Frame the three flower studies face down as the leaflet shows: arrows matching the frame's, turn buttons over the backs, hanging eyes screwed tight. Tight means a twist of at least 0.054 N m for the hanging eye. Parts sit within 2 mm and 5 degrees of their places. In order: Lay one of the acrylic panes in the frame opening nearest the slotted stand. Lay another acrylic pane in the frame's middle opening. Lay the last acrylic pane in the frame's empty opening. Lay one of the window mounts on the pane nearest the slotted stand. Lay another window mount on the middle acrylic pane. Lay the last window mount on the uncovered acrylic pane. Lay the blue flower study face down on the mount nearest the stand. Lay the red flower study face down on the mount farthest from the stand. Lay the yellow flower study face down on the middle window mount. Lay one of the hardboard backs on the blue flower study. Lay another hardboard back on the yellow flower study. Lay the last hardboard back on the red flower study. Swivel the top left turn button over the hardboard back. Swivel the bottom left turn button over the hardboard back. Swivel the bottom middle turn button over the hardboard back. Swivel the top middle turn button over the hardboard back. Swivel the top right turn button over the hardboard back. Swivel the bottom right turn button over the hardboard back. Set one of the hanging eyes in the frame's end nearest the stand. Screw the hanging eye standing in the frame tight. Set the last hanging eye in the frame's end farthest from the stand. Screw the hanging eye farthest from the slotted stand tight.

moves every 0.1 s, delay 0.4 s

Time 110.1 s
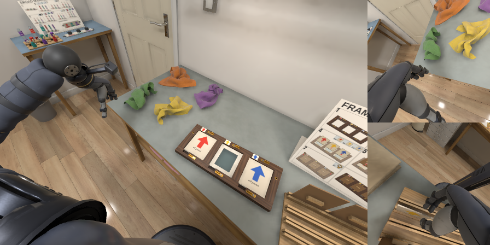C549 R645614238523597511445522420020t515530624i523564626m506564625r490540566l479539559e629555182 L431600358501599484506484401096t515512623i521394624m504394625r487393622l472396602e376577290

hold
hold
R501508500t500503500i500498500m500499500
R501515500500499500500t500507498i500496499m500497499r500500499l500500499
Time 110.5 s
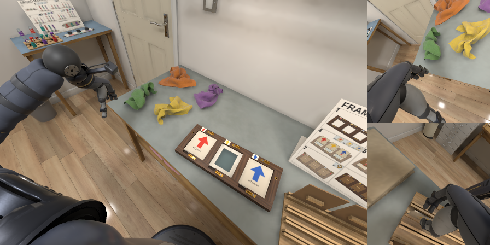C549 R652616234522597511451521416020t515530624i523564626m506564625r490540566l479539559e628555179 L431600358501599484506484401096t515512623i521394624m504394625r487393622l472396602e376577290

R501516500t500503500i500498500m500499500r499500500l501500500
R500513500t500506498i500497499m500497499r500500499l500500499
R500507500499500500500t500501501i500496500m500496501r500500501l500500501
Rt500502500
R500500500t500501501i500497500m500496500
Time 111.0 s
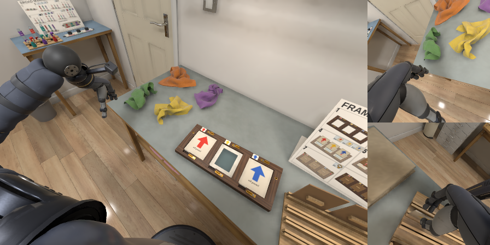C549 R652619234523597511451521416015t515532624i523562625m506563625r490540566l478539559e628555179 L431600358501599484506484401096t515512623i521394624m504394625r487393622l472396602e376577290

Rt500503501i500496501m500495500
Rm500495500
Rt500504500i500495500m500495500
Ri500497499m500499499
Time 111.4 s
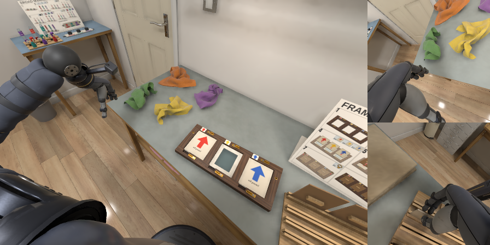C549 R652622234523597510451520415008t515536624i523559625m506560625r490540566l478539559e628555180 L431600358501599485506484401096t515512623i521394624m504394625r487393622l472396602e376577290

Rt500507497i500496498m500498498r500500499l501500499
Rt501513495i499495497m499496497r500500497l501500497
Rt501515494i498493497m499493497
Rr500500497l501500497
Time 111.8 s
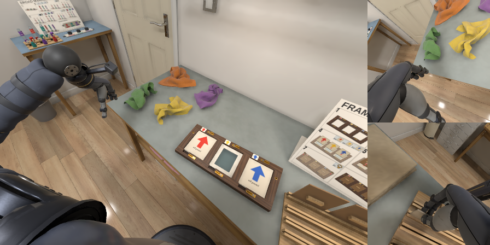C549 R652622234523597510451520415002t515538625i523555626m506555626r490540566l478539560e628555180 L431600358501599484506484401096t515512623i521394624m504394625r487393622l472396602e376577290

Rr500500497l501500497
Rr500500497
Rr500500497l500500498
Rr500500497l500500498
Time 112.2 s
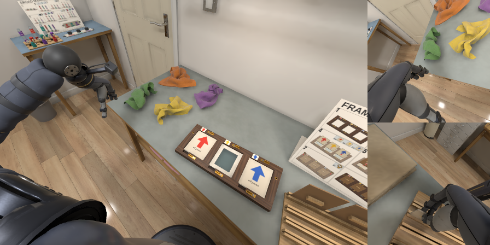C549 R652622234523597510451520415000t515540624i524553625m506554625r490540564l479539557e628555180 L431600358501599484506484401096t515512623i521394624m504394625r487393622l472396602e376577290

hold
Rr500501497l500501498
R500500501
hold
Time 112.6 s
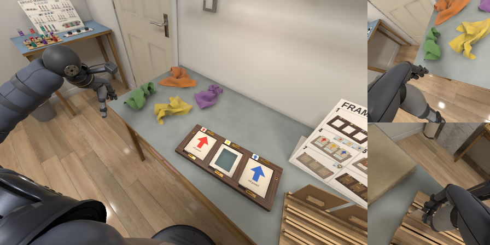C549 R652622234522597510451520415000t515540624i523553625m506554625r490540561l479539555e628555180 L431600358501599484506484401096t515512623i521394624m504394625r487393622l472396602e376577290

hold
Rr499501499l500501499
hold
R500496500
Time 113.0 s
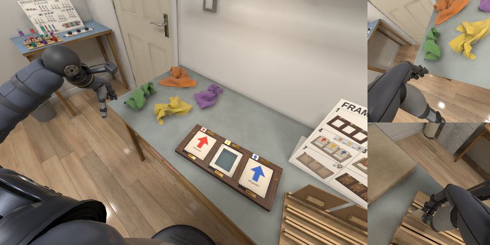C549 R652622234522597510451520415000t515540624i523553625m506554625r491540558l479540552e628555180 L431600358501599484506484401096t515512623i521394624m504394625r487393622l472396602e376577290

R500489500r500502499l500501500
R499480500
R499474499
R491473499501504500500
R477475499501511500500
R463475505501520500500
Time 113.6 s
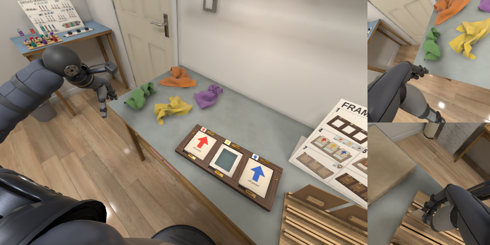C549 R652620234522597510451520415000t515540624i523553625m506554625r490542556l478541551e628555180 L431600358501599484506484401096t515512623i521394624m504394625r487393622l472396602e376577290

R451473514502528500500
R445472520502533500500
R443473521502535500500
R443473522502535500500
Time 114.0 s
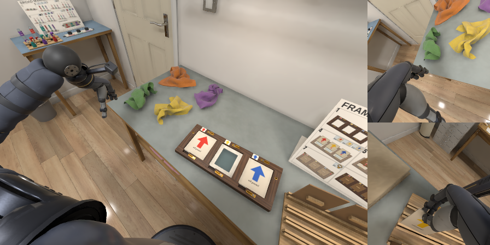C549 R647609234523597510445521419000t515540624i523553625m506554625r490543556l478542551e627554178 L431600358501599484506484401096t515512623i521394624m504394625r487393622l472396602e376577290

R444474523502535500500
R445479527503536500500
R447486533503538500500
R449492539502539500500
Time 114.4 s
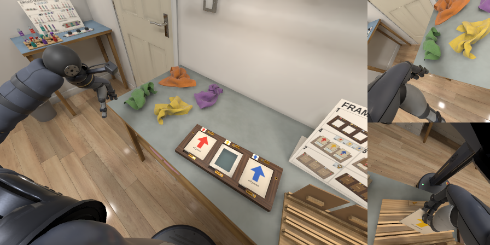C549 R625598241527596501416524452000t515540624i523553625m506554625r490543556l478542551e628554179 L431600358501599484506484401096t515512623i521394624m504394625r487393622l472396602e376577289

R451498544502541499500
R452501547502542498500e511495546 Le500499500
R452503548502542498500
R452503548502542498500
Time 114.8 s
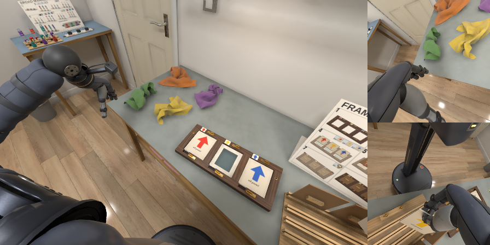C549 R605589250527596492404527495000t515540624i523553625m506554625r490543556l478542551e631554187 L431600358501599485506485401096t515512623i521394624m504394625r487393622l472396602e376577290

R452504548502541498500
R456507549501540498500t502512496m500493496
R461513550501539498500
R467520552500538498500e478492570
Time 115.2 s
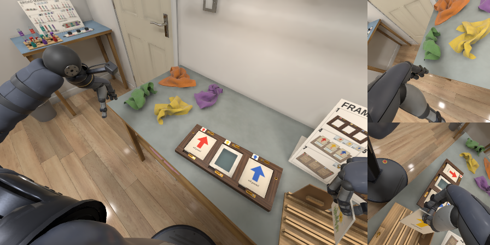C549 R582588271520595477423530556000t515540624i523553625m506554625r490543556l478542551e636552207 L431600358500599485506485401096t515512623i521394624m504394625r487393622l472396602e376577290

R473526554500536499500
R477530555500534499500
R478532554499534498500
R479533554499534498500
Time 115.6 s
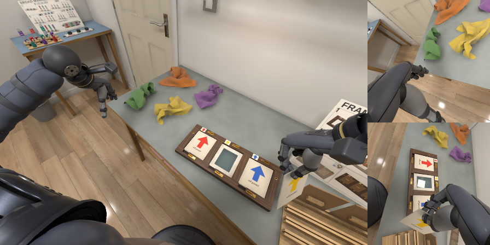C549 R563592291507595469469532589000t515540624i523553625m506554625r490543556l478542551e634549239 L431600358501599485506485401096t515512623i521394624m504394625r487393622l472396602e376577289

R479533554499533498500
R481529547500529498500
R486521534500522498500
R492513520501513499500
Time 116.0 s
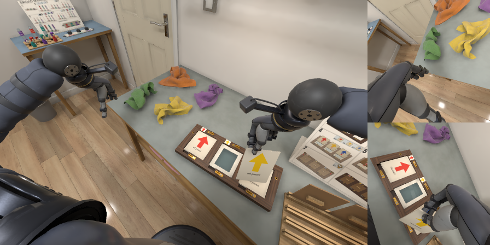C549 R552603314492594466517535592000t515540624i523553625m507553625r490543556l478542551e621549265 L431600358501599485506485401096t515512623i521394624m504394625r487393622l472396602e376577290

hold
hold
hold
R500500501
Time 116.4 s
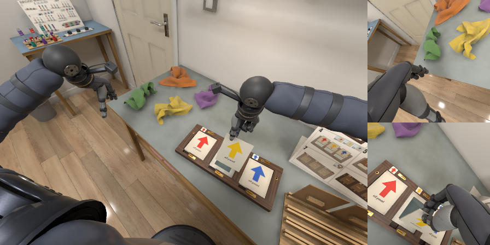C549 R544615333481593470554535577000t515540624i523553625m507553625r490543556l478542551e606555281 L431600358501599484506484401096t515512623i521394624m504394625r487393622l472396602e377577289

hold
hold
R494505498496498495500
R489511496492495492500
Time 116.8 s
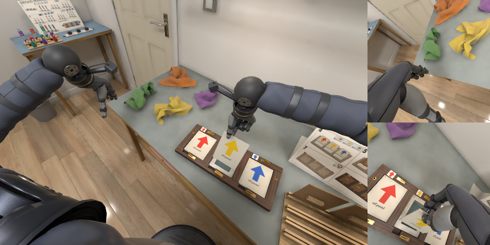C549 R543616335480594472557535575000t515540624i523553625m507553625r490543556l478542551e604556282 L431600358501599485506485401096t515512623i521394624m504394625r487393622l472396602e376577290

R489514497493496494500e482499512
R492514498496499499500e490504506
R495510499
R497506500
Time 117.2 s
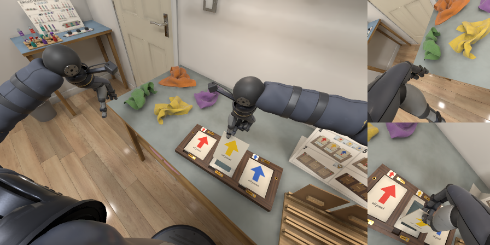C549 R543617335483594469557535575000t515540624i523553625m507553625r490543556l478542551e602556284 L431600358501599485506485401096t515512623i521394624m504394625r487393622l472396602e376577290

R496502501
R496500502501500501500
R500500499502502503500t502514495
R505501495503503505500
